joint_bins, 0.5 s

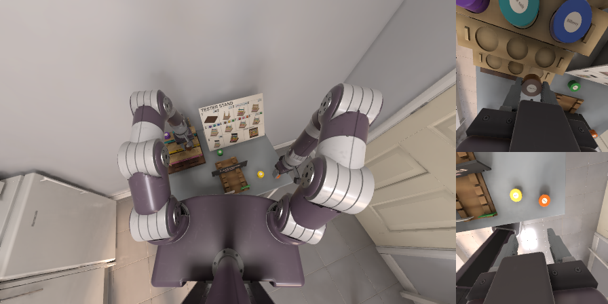R joints 19 16 44 116 3 4 -41, 303 -270 191, 0 0 -100, 34 -94 0, 62. L joints 7 49 23 81 0 27 18, 493 240 150, 0 0 -100, 43 -90 0, 40. Torso joints 858. Base. Head 0 60. Camera 10 0 917, 50 0 -87, 0 -100 0

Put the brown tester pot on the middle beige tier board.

128 128 128 128 128 128 128 169 170 151 114 96 131 150 65 93 128 128 128 128 128 128
